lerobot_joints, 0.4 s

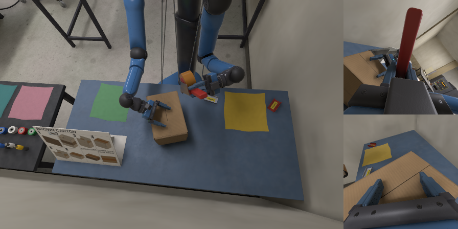R joints -23 31 74 57 -89 108, 528 177 211, -19 83 -52, 97 22 0, 94. L joints 51 -8 137 91 -91 -9, 411 269 380, 76 -65 0, -48 -57 67, 26. Torso joints 711. Base. Camera 755 391 1067, -28 -21 -94, -47 88 -6
{"right_j1.pos": -22.8, "right_j2.pos": 30.6, "right_j3.pos": 74.2, "right_j4.pos": 57.3, "right_j5.pos": -89.5, "right_j6.pos": 107.7, "right_grip.pos": 100, "left_j1.pos": 50.8, "left_j2.pos": -8.0, "left_j3.pos": 136.7, "left_j4.pos": 90.8, "left_j5.pos": -91.2, "left_j6.pos": -9.3, "left_grip.pos": 28, "t1.pos": 710.9, "forward.pos": 0.0, "left.pos": 0.0, "turn_left.pos": 0.0}

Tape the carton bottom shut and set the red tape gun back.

{"right_j1.pos": -23.0, "right_j2.pos": 30.6, "right_j3.pos": 73.5, "right_j4.pos": 56.6, "right_j5.pos": -89.3, "right_j6.pos": 107.4, "right_grip.pos": 100, "left_j1.pos": 41.8, "left_j2.pos": -7.6, "left_j3.pos": 137.3, "left_j4.pos": 88.6, "left_j5.pos": -88.4, "left_j6.pos": -8.5, "left_grip.pos": 0, "t1.pos": 710.4, "forward.pos": -0.1, "left.pos": -0.1, "turn_left.pos": 0.0}
